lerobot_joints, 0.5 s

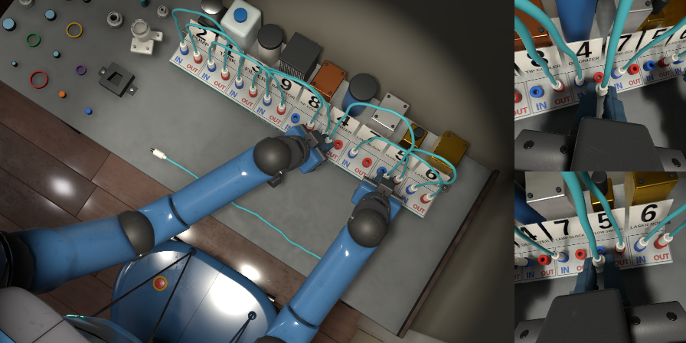R joints 5 4 103 3 -69 -5, 593 -247 136, 61 0 -79, 0 -100 0, 14. L joints -30 18 85 0 -64 6, 600 -89 137, 53 -32 -79, -43 -90 8, 14. Torso joints 731. Base. Camera 274 -115 1497, 14 9 -99, 52 -86 0
{"right_j1.pos": 4.8, "right_j2.pos": 4.1, "right_j3.pos": 103.0, "right_j4.pos": 3.2, "right_j5.pos": -69.3, "right_j6.pos": -4.6, "right_grip.pos": 14, "left_j1.pos": -30.3, "left_j2.pos": 17.8, "left_j3.pos": 84.8, "left_j4.pos": 0.5, "left_j5.pos": -64.4, "left_j6.pos": 6.3, "left_grip.pos": 14, "t1.pos": 730.7, "forward.pos": 0.0, "left.pos": 0.0, "turn_left.pos": 0.0}

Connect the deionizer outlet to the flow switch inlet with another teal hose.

{"right_j1.pos": 4.2, "right_j2.pos": 4.3, "right_j3.pos": 91.1, "right_j4.pos": 4.7, "right_j5.pos": -48.3, "right_j6.pos": -6.4, "right_grip.pos": 0, "left_j1.pos": -31.9, "left_j2.pos": 20.4, "left_j3.pos": 69.6, "left_j4.pos": -4.3, "left_j5.pos": -43.5, "left_j6.pos": 6.3, "left_grip.pos": 0, "t1.pos": 730.7, "forward.pos": -0.1, "left.pos": 0.0, "turn_left.pos": 0.0}
